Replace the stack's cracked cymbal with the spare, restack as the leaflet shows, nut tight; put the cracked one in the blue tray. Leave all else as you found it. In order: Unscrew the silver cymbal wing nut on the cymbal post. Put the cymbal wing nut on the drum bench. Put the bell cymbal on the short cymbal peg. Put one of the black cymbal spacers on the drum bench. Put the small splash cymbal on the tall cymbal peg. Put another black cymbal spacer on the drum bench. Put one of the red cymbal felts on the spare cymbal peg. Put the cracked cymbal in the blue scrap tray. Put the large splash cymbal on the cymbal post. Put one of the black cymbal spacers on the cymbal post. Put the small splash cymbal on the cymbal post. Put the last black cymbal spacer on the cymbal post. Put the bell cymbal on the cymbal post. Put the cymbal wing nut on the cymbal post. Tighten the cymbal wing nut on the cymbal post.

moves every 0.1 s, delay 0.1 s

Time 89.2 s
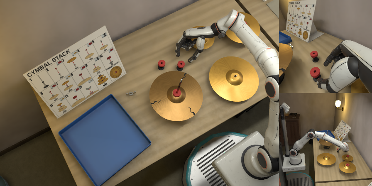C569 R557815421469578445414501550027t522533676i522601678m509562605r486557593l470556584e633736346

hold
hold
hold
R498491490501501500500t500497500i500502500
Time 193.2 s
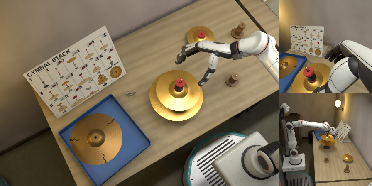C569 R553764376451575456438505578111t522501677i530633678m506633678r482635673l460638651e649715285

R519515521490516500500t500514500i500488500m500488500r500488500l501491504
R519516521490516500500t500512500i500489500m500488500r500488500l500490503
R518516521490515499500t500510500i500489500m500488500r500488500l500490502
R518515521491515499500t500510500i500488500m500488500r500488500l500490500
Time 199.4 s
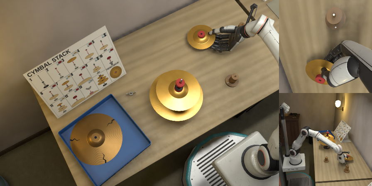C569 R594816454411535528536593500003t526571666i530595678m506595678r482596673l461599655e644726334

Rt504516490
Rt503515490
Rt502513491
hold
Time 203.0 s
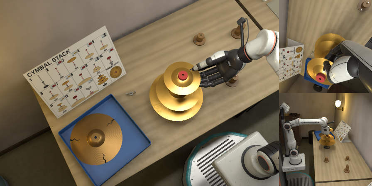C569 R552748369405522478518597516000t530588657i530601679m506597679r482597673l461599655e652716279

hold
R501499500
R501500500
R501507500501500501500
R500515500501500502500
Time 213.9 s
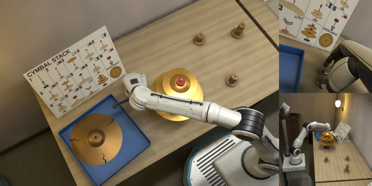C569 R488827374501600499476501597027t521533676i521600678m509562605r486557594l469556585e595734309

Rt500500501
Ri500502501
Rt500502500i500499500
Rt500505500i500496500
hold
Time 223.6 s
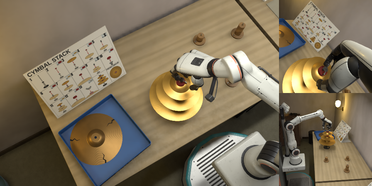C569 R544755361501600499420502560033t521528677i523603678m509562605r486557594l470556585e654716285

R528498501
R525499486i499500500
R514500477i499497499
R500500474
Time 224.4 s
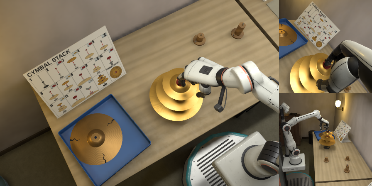C569 R548755351500600500420500560032t521528677i521602678m509562605r486557594l470556585e663717280

R486501523i501502500
R499501528
R513500524i500504501
R524499515i499504501
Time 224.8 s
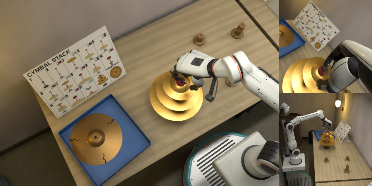C569 R544756361501600499420502560032t521528677i522602678m509562605r486557594l470556585e654716285

R528499502
R525499488i499500500
R516499478
R502499473i500496499
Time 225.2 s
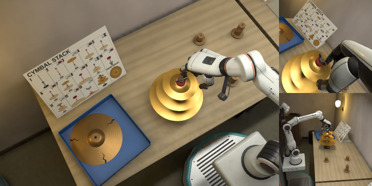C569 R554755359500600499420500560036t521528677i521609679m509562605r486557594l470556585e659717279

R488500477i500495499
R478500485
R474501497i501497500
R476501511
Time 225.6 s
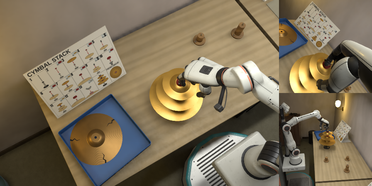C569 R549755351500600500420500560033t521528677i521602677m509562605r486557594l470556585e663717279

R484501518
R494501517i500503501
R502500514i500504501
R505499512
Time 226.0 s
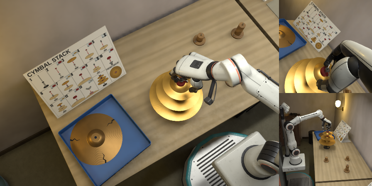C569 R543756358501600499420501560032t521528677i522602678m509562605r486557594l470556585e655716285

R505499509i499503500
R503499505
hold
hold
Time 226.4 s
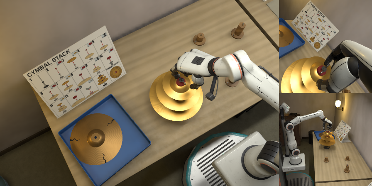C569 R544756361500600499420501560034t521528677i522605678m509562605r486557594l470556585e654716285

hold
R508499506
R516500510i499500499
R523500505
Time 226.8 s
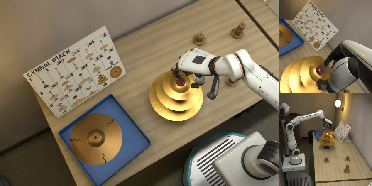C569 R546756362501600499420501560034t521528677i522606678m509562605r486557594l470556585e654716284

R525499494
R520499483i500497500
R511499476
R497500474i500495500
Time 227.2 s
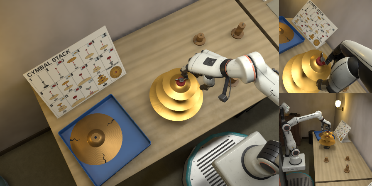C569 R555756358500600499420500560035t521528677i520608678m509562605r486557594l470556585e660717279

R484500478i501495500
R476500490i501496500
R473500503i501497500
R479501517i501500500
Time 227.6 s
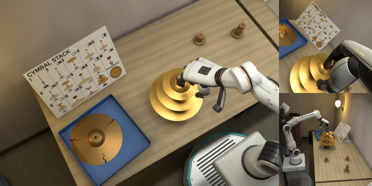C569 R548755352501600500420500560032t521528677i521601678m509562605r486557594l470556585e662717280

R489501525i500502500
R504501526i500504501
R517500522i499505501
R526499512
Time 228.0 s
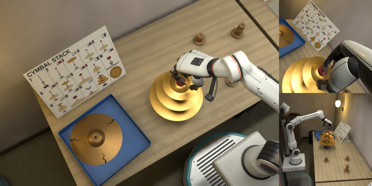C569 R545756361501600499420502560033t521528677i522603678m509562605r486557594l470556585e654716285

R528499500i499502500
R521499492
R512499488i500497499
R505499488i500496499
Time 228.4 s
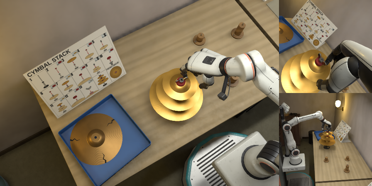C569 R554756361500600499420500560035t521528677i521608679m509562605r486557594l470556585e659717279

R503499489i500495499
R502500493
Ri501496500
hold
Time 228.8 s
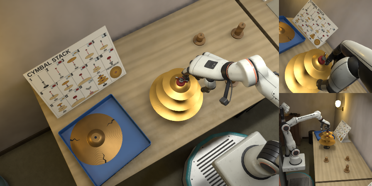C569 R555756357500600500420500560035t521528677i520607678m509562605r486557594l470556585e662717277

Ri502494500
R500500498
R500500496i502493500
R500500494
R499500494i502492499
R499500495
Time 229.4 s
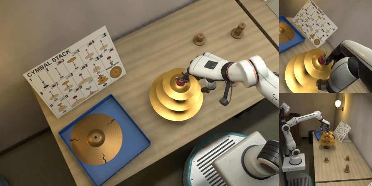C569 R555756357500600500421500561035t521528677i520608678m509562605r486557594l470556585e663717277

Ri503490499
hold
R500500496t500497500i503493499
R501500503t500491500i504499500
R501497510t500486500i504507500
R501485511t500483500i503515500
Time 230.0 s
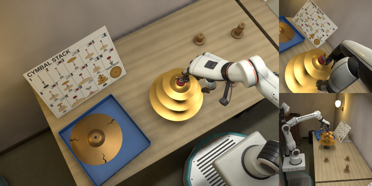C569 R555756358500600500421501561038t521525677i521607678m509562605r486557594l470556585e662717277

R502472507t500486500i500519500
R506462501i498512500
R509460496
R514463491i498501500
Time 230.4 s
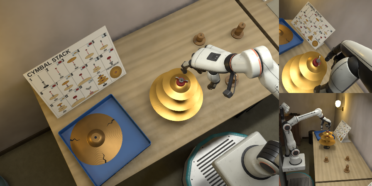C569 R556745360500600499420501560066t521507677i523626678m509562605r486557594l470556585e658716280

R517470488
R516479489
R511487493
R505494497
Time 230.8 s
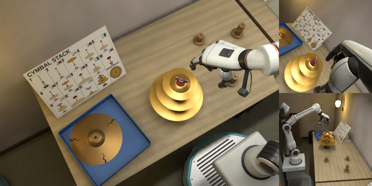C569 R562732356500600500420500560068t521506677i521627678m509562605r486557594l470556585e660717278

R502498499
hold
hold
hold
hold
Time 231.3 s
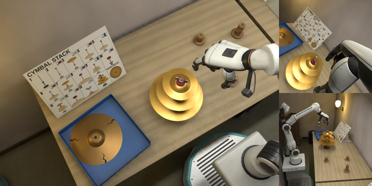C569 R563731355500600499420501560068t521506677i521627678m509562605r486557594l470556585e660717278

hold
R500501501
hold
hold
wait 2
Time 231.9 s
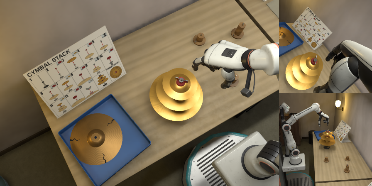C569 R563731355500600499420501560068t521506677i521627678m509562605r486557594l470556585e660717278

hold
hold
hold
hold
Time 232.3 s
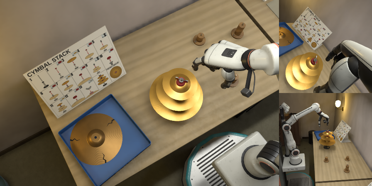C569 R563731355500600499420501560068t521506677i521627678m509562605r486557594l470556585e660717278

hold
hold
hold
hold
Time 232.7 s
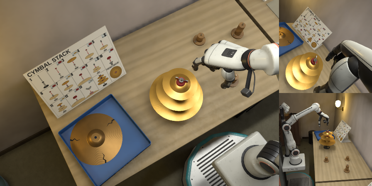C569 R563731355500600499420501560068t521506677i521627678m509562605r486557594l470556585e660717278

done
